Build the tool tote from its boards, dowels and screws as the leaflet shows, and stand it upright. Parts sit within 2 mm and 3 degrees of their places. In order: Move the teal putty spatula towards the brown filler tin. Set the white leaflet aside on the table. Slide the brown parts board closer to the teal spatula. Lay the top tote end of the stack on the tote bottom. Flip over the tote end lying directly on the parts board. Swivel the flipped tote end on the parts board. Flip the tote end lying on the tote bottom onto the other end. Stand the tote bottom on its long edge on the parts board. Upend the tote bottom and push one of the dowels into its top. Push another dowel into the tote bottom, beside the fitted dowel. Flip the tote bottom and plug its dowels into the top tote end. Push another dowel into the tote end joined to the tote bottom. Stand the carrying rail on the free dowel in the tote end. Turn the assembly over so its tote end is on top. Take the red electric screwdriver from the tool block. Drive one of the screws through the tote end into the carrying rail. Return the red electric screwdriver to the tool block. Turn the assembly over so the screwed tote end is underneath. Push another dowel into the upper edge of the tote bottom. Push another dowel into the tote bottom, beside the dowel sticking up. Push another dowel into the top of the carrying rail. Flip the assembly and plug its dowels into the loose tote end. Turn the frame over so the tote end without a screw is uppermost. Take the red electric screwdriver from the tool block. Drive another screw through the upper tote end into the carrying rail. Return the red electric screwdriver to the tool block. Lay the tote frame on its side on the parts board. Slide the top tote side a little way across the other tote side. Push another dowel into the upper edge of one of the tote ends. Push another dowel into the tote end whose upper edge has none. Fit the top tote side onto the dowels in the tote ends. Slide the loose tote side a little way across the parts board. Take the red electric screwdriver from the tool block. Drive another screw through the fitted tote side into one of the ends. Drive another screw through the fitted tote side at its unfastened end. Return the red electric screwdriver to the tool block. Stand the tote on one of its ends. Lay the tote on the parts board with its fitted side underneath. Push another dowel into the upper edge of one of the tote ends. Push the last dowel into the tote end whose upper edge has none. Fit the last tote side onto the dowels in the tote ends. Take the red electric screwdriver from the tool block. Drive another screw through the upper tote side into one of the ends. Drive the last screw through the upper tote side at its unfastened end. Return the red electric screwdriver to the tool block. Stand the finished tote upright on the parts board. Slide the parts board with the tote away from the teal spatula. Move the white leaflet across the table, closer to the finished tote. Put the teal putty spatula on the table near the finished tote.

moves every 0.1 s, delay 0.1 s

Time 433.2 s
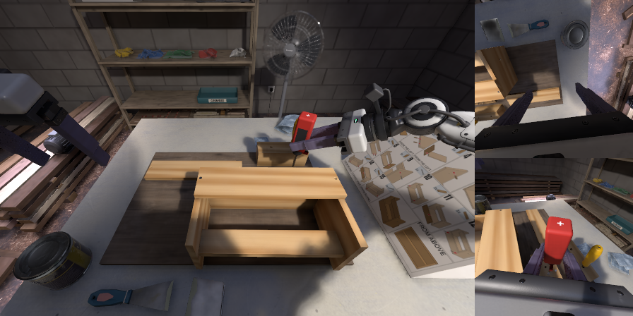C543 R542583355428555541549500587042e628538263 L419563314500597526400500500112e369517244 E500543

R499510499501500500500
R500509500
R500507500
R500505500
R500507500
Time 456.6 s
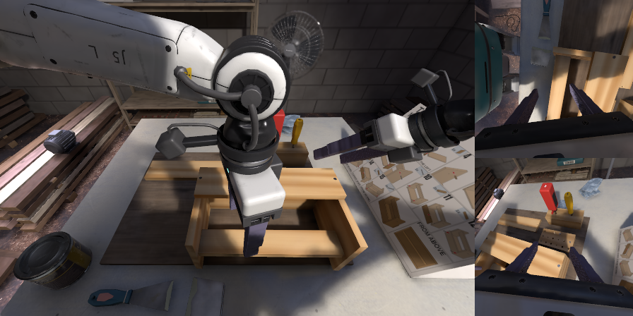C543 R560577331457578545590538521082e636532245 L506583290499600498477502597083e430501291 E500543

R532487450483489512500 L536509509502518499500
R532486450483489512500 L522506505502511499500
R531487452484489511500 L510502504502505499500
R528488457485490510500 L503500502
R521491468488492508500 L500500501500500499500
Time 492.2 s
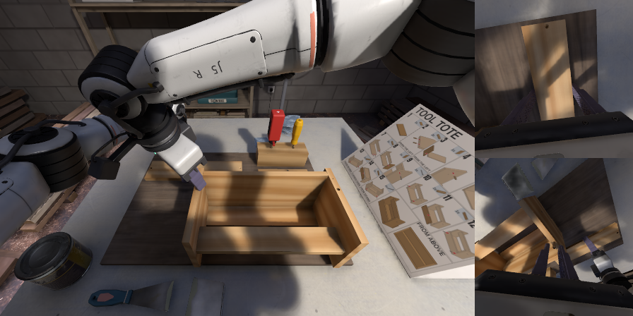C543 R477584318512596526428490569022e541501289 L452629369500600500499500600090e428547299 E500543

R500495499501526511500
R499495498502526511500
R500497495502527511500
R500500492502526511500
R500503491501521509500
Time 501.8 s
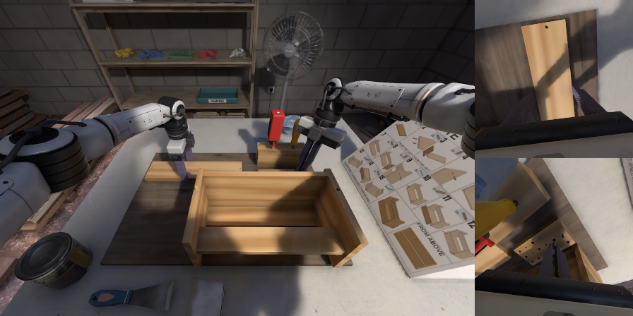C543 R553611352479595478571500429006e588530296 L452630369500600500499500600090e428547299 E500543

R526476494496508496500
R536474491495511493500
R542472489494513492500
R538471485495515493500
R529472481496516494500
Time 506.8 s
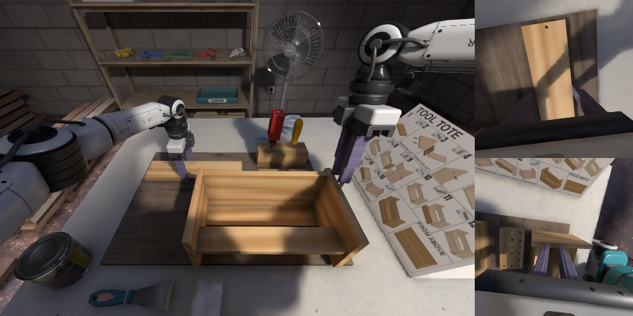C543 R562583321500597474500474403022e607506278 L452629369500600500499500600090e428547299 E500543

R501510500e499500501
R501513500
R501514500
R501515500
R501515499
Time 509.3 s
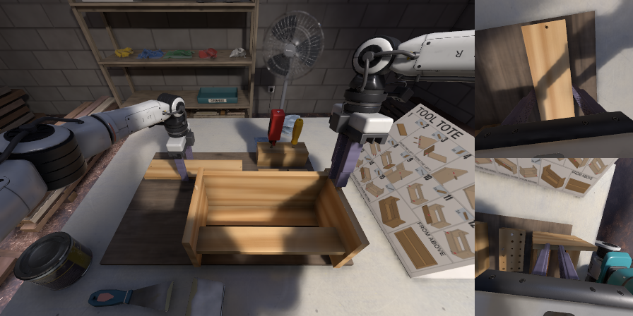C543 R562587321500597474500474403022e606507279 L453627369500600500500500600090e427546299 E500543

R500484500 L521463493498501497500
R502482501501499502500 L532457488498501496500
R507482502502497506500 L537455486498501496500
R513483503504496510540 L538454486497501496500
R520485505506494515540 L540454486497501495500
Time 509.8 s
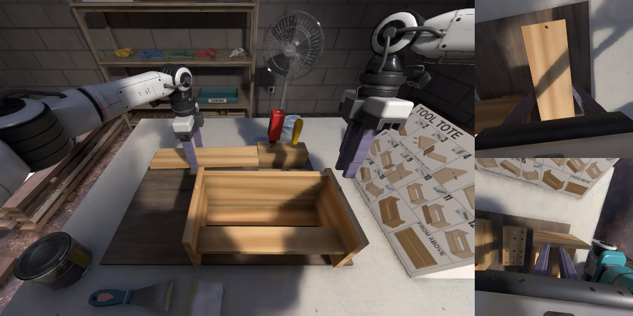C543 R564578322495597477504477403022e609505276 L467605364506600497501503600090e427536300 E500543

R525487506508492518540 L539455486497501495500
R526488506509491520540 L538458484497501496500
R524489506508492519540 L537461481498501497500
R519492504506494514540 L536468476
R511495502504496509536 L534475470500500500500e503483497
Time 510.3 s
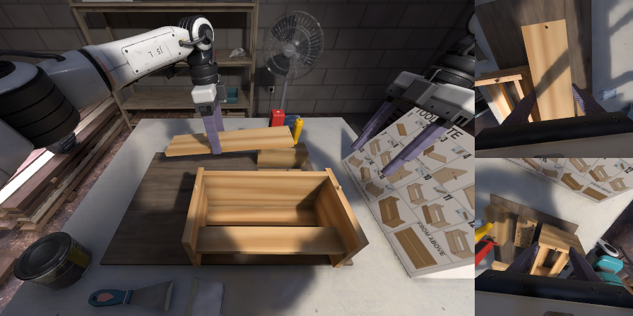C543 R577571325464593488523496403090e624514263 L489582355512599493503507600090e435526300 E500543

R505498501502498504500 L532482464501500502500e501483497
L530489460502499504500
L528496456503499505500
L526501456503499506500
L520505465502499505500
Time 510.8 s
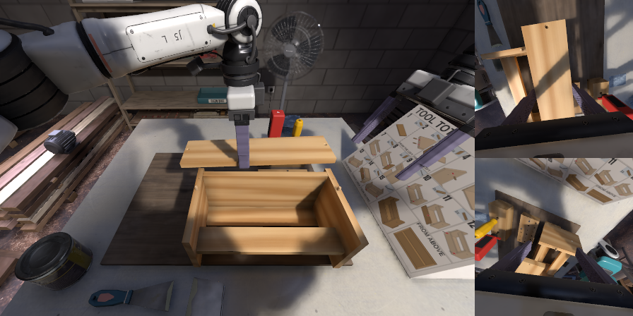C543 R579570325459591489526500403115e626517260 L506576333505600498501502600090e437518298 E500543

L514509475501499503500
L508512487
L503514494500500500500
L501511499
L500507500
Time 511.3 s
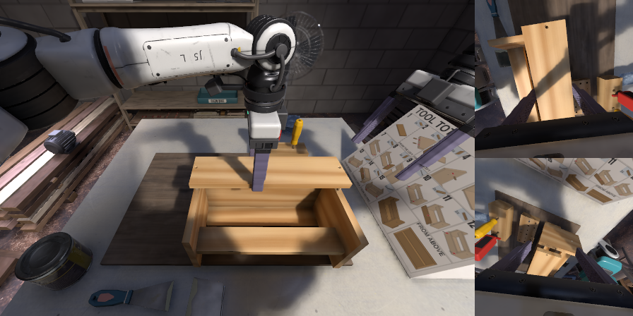C543 R579570325459591489526500403115e626516260 L511582323500600500499500600090e441518298 E500543

L500503500
hold
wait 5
L500501500
L500503500
L500505500
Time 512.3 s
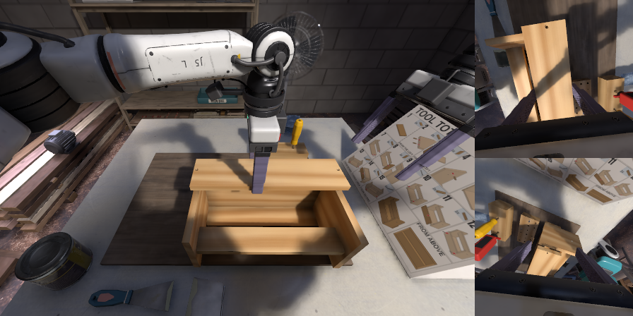C543 R579570325459591489526500403115e626516260 L511583323500600500500500600090e440519299 E500543

L500506501
L500506501
L501506500
L501505500
L500505500
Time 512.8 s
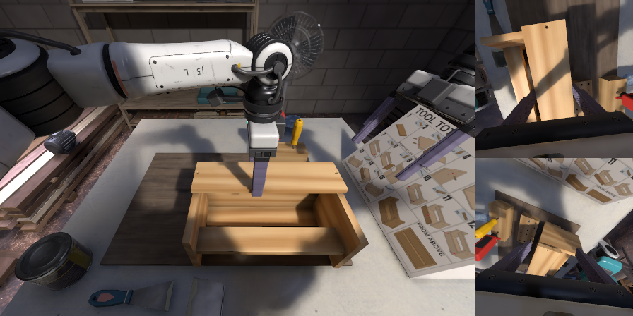C543 R579570325459591489526500403115e626516260 L511586324500600500500500600090e441520299 E500543

hold
R500500501
hold
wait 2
L500506500
L500508500
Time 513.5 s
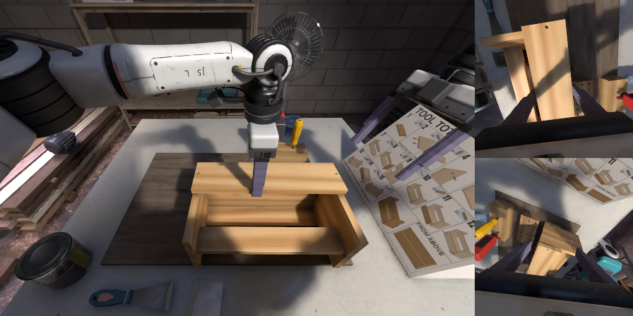C543 R579570325459591489526500403115e626516261 L511587324500600500500500600090e441521299 E500543

L500510500
L500513500
L500514500
L500515500
L500517500
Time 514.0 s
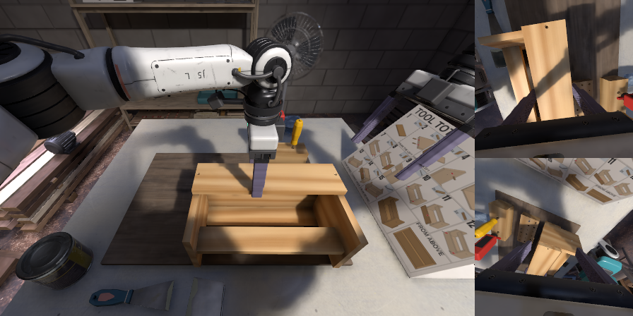C543 R579570325460591489526500403115e626516261 L512588324500600500500500600090e441521300 E500543

L500518500
L500518500500500500500
L500519500
hold
hold
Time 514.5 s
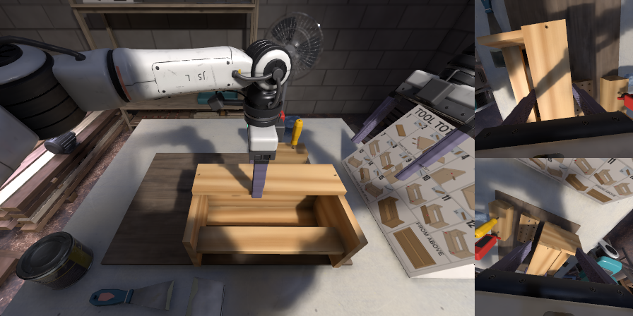C542 R579570325460591489526500403115e626517261 L512588324501600500500500600090e441522300 E500543

hold
L500514500500500501522
L500510500
L500505500
L500495500
hold
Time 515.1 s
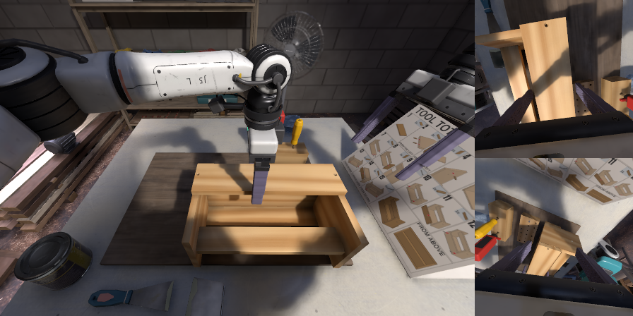C543 R579570325459591489526500403115e626516260 L511590324500600499500501600112e441522299 E500543

L499497500
hold
hold
hold
R496502503503497498460 L500494500
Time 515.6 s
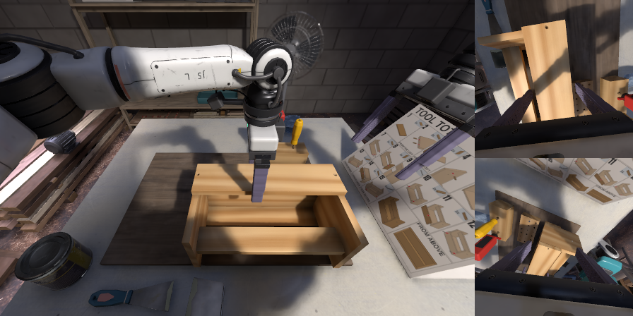C543 R579570325459591489526500403115e626516261 L511588324500600500500500600112e441521299 E500543

R492505508506494495460 L500487500
R486508515511490491460 L496479499501502500500
R481510521516486488460 L490475499501505500500
R479510523518484487474 L474478498502512502500
R478510524518484487500e488489511 L460484496503519504500
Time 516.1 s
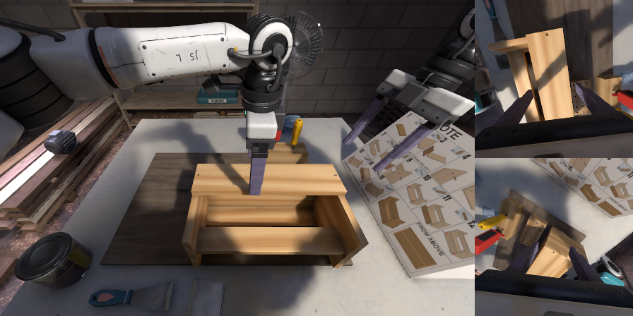C543 R573573331472596499541511409075e623514264 L509579324500600501503499600112e439517298 E500543

R478510524518484486500e486487511 L449488495504524504500
R478510525519484486500 L443491495504527505500
R477510525519484487500 L440492495505528506500e448496483
R477509525518484487500 L441492495505528506500e447497478
R477508524518484486500 L441492495504528506500
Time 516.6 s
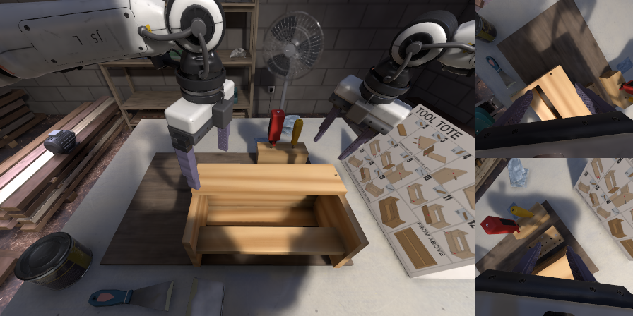C543 R561579345494596528571524434066e616508271 L482572321495599511548493588112e414513292 E500543

R476508524518484486500 L442491495504528506500
R476507525519483487500 L442492495504527506500
R476507525519483487500 L442492495504527506500
R476507525518484486500 L442492496504528506500
R475507524518484486500 L442492495504528506500
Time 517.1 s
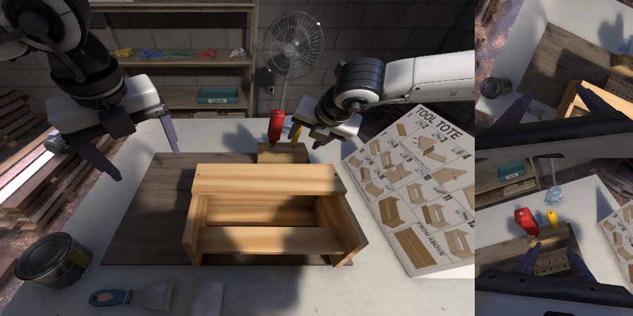C543 R548583359503581559593519468066e605506280 L449567318494597524586493550112e385518274 E500543

R475506523518485487500 L445492495504526505500e465514448
R477505521517486489500 L450493495504524505500
R484503515512489492500 L463494496503519504500
R490502509507493495500e492504506 L477497498502512503500
R496501505504497498500 L490498500501505502500
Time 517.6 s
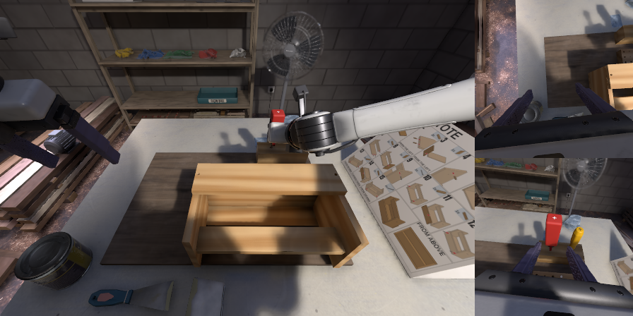C543 R535586370500559581600502498066e595511288 L422563315500594533600498505112e368526248 E500543

L497500500
hold
hold
hold
hold
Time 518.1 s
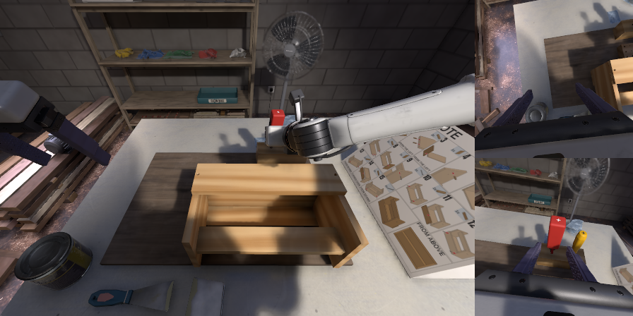C543 R534586371499556583600500501066e594511289 L419563315500594534600500500112e367527245 E500543

hold
R500502504
R500505509
R500509515e497513506
R500513519e498521508
R500514521
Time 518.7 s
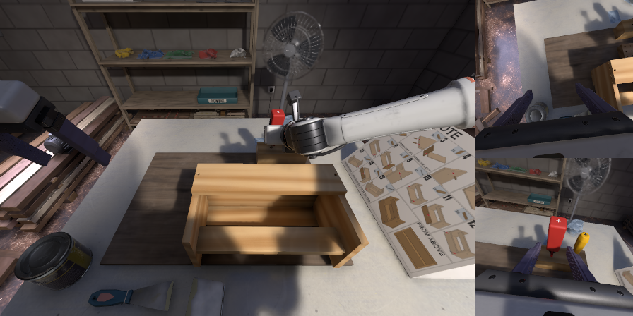C543 R534589376499556583600500501066e593514291 L419563315500594534600500500112e367527245 E500543

R500514521
R500513520
R500512519
R500510515
R499507510
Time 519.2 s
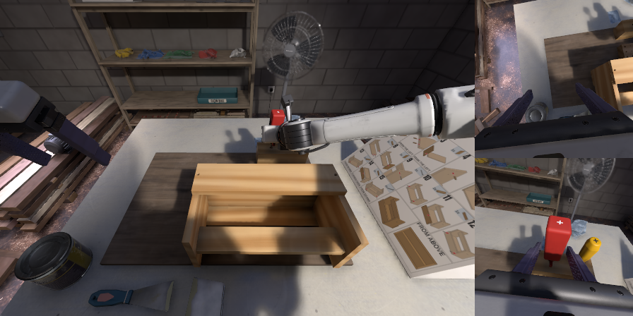C543 R534597387499556583600500501066e590522294 L419563315500594534600500500112e367527245 E500543

R500503505
hold
hold
R500500500500500500460
R500500500500500500460
R500500500500500500460
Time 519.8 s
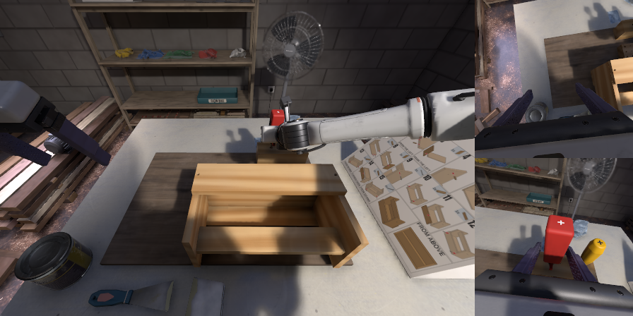C543 R534598389499556583600500501066e588524295 L419563315500594534600500500112e367527245 E500543

hold
R500500500500500500460
R501500500500500500490
R501500500500500500490
R500500500500501499490
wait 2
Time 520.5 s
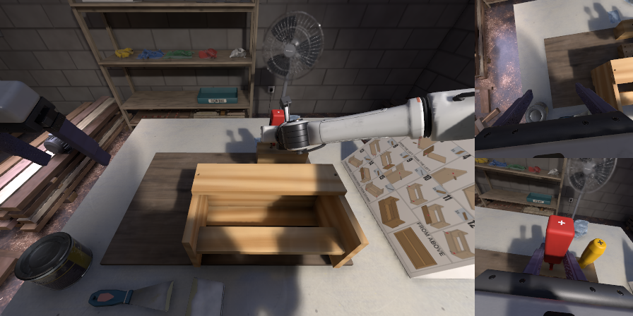C543 R534598389500556583600500500042e588524295 L419563315500594534600500500112e367527245 E500543

R501500500
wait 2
R501494500500500500500e499493499
R501486500
R500473500
R500465500
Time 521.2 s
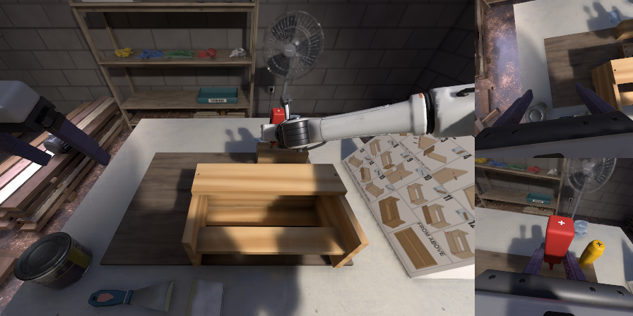C543 R534596389499556583600500500042e588522295 L419563315500594534600500500112e367527245 E500543

R500464500e502478493
R500466500e501479493
R500471499500499500500e503483493
R501478496498497500500
R502485492495494500500
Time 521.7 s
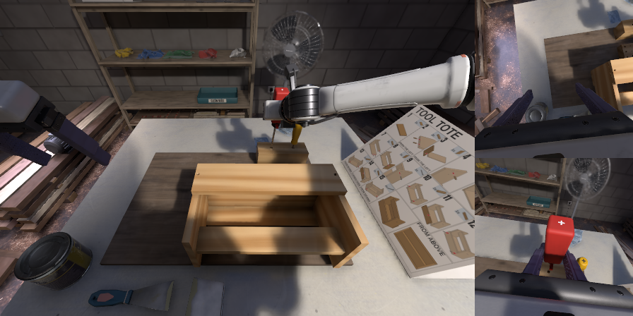C543 R534578389499557582600500501042e590512291 L419563315500594534600500500112e367527245 E500543

R503491489493491501500
R504496484491487501500
R505500480490484501500
R506501479492483501500e530509484
R507501478496483502500
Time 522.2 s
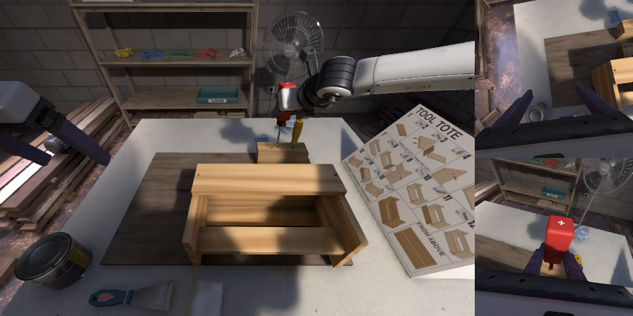C543 R536574382483568572598502521042e600507284 L419563315500594534600500500112e367527245 E500543

R509502478500483502500
R509501478504482502500
R509502477507482502500
R509504479509484502500
R507507483509487502500
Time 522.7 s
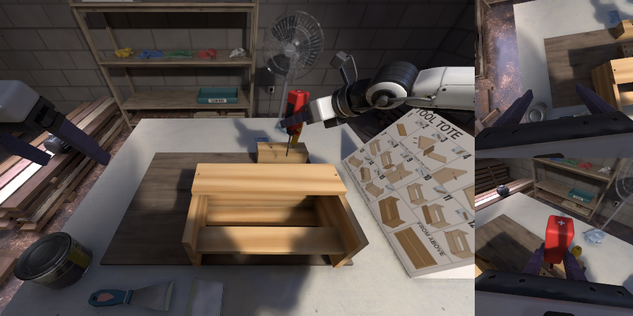C543 R541575370458565563585504552042e618516272 L419563315500594534600499500112e367527245 E500543

R505510487507491501500
R503513492503495500500
R501514497501498500500
R500511500
R500507499e499498501
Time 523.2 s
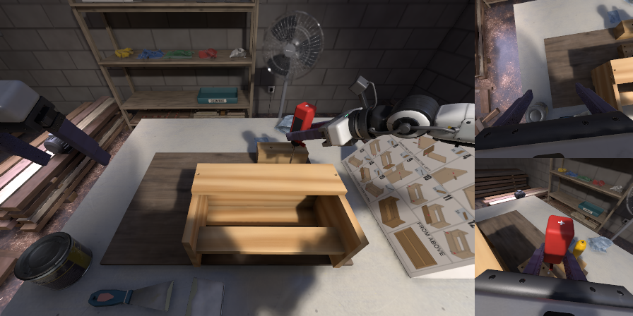C543 R543581364448558563577500564042e625524265 L419563315500594534600500500112e367527245 E500543

R500502499
hold
hold
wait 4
R499502500
R499505501
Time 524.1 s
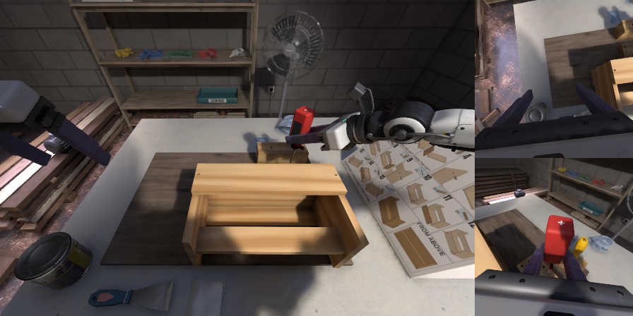C543 R543583364448558563577500564042e625523266 L419563315500594534600500500112e367527245 E500543

R499508501
R499510501501499500500e500507502
R499509501e501509501
R500507500e501509501
R500505500
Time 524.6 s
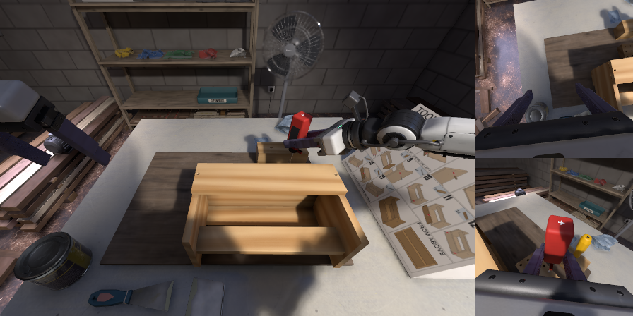C543 R543588364447557563576499565042e624526267 L419563315500594534600500500112e367527245 E500543

R501508499
hold
hold
R501505499
R500502499
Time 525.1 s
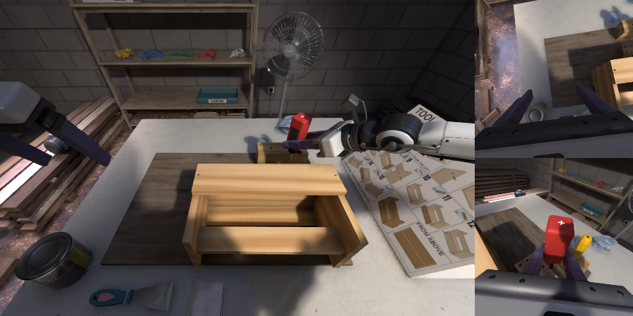C543 R543589365447556563576499565042e625528268 L419563315500594534600500500112e367528246 E500543

R500496499
R500490499
R500484500
R500484500
R500484500
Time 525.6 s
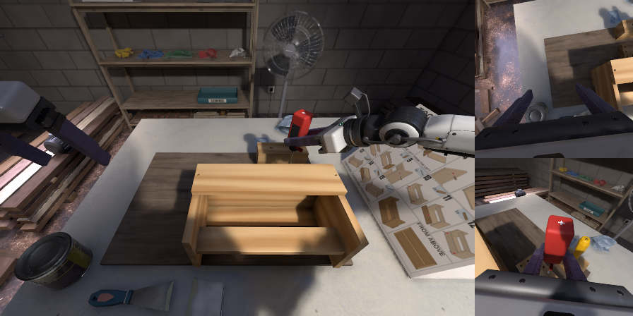C543 R543585364447558563576499565042e625527266 L419563315500594534600500500112e367527245 E500543

R499484500
R499485500
R500486500
R500489499
R500493499
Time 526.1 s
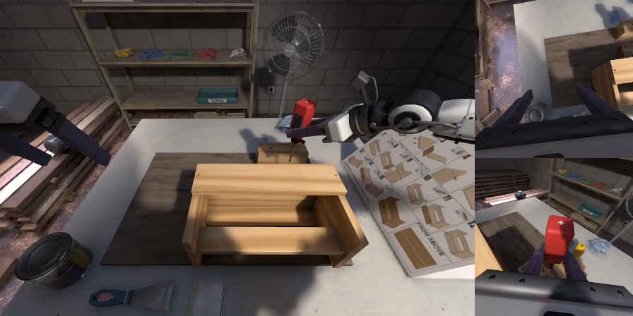C543 R543577364447558563576499565042e626525265 L419563315500594534600500500112e367527245 E500543

R500496500
hold
hold
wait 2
R500503500
R500508500
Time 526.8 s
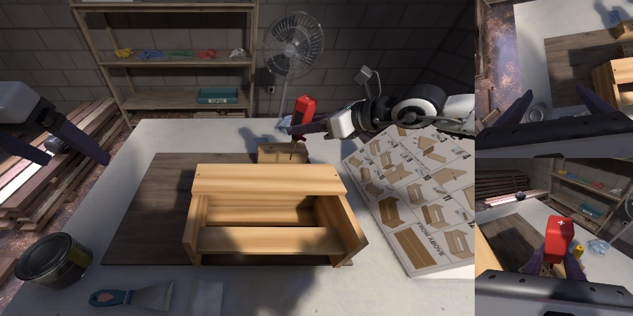C543 R543576364447557563576499565042e626524265 L419563315500594534600500500112e367527245 E500543

R500514499
R500516499e498501503
R500513500
R500507500
R500504499
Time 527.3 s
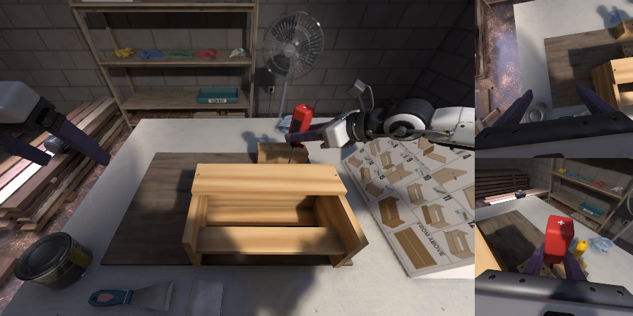C543 R542582364447557563576499565042e625525266 L419563315500594534600500500112e367527245 E500543

hold
hold
hold
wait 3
R501502500
R501505499
